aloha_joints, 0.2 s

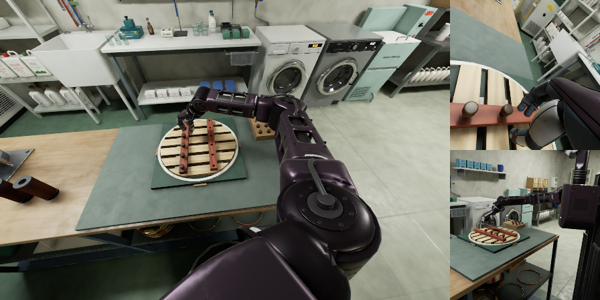R joints 71 53 -76 89 68 -51 17, 587 -216 109, 1 0 -100, 93 37 1, 26, tips 13 20 104, 20 58 105, 5 59 105, -9 34 52, -19 34 46. Torso joints 635. Base. Head -38 52. Camera 111 -49 569, 49 -38 -78, -62 -78 0
[1.231, 0.921, -1.331, 1.558, 1.180, -0.897, 0.304, 0.32, 0.013, 0.020, 0.104, 0.020, 0.058, 0.105, 0.005, 0.059, 0.105, -0.009, 0.034, 0.052, -0.019, 0.034, 0.046, 0.635, 0.000, 0.000, 0.000, -0.668, 0.900]

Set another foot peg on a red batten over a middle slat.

[1.196, 1.042, -1.308, 1.600, 1.178, -0.880, 0.334, 0.32, 0.013, 0.019, 0.104, 0.020, 0.058, 0.105, 0.005, 0.059, 0.105, -0.009, 0.035, 0.053, -0.018, 0.033, 0.049, 0.635, 0.000, 0.000, 0.000, -0.668, 0.900]
